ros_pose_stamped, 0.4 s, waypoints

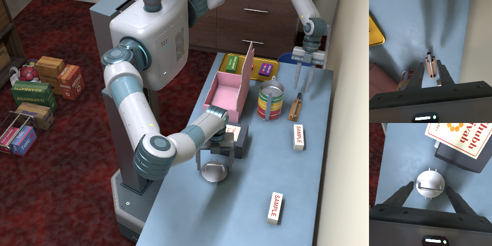R 420 -195 39, 0 -1 -100, 88 48 0, 105. L 541 343 72, 7 -36 -93, 98 19 0, 40. Base. Camera 903 -1087 1325, -39 57 -72, 85 53 -4
right_pose: {position: {x: 0.4198, y: -0.1947, z: 0.0394}, orientation: {x: 0.509, y: 0.860, z: -0.002, w: 0.001}}
right_gripper: {position: 0.1050}
left_pose: {position: {x: 0.5408, y: 0.3428, z: 0.0722}, orientation: {x: 0.626, y: 0.758, z: -0.117, w: 0.142}}
left_gripper: {position: 0.0396}
base: {forward: 0.0000, left: 0.0000, turn_left: 0.000}

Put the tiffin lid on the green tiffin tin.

right_pose: {position: {x: 0.4193, y: -0.1940, z: 0.0231}, orientation: {x: 0.510, y: 0.860, z: -0.001, w: 0.002}}
left_pose: {position: {x: 0.5405, y: 0.3427, z: 0.0720}, orientation: {x: 0.626, y: 0.758, z: -0.117, w: 0.142}}
base: {forward: -0.0001, left: 0.0000, turn_left: 0.000}
